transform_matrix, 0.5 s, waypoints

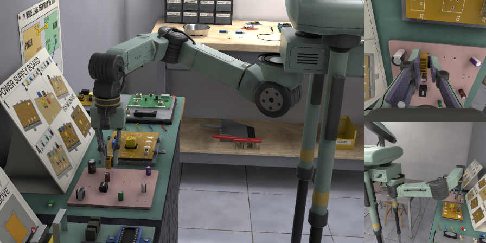R 670 225 52, 0 0 -100, -99 -11 0, 16. Base. Camera 375 1487 669, 8 -93 -37, -100 -9 2
matrix: 0.108 -0.994 -0.001 0.670 -0.994 -0.108 -0.001 0.225 0.001 0.001 -1.000 0.052; gripper: 0.016
base: 0.000 0.000 0.000

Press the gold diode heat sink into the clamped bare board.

matrix: 0.804 -0.594 0.001 0.656 -0.594 -0.804 0.000 0.184 0.001 -0.001 -1.000 0.091; gripper: 0.008
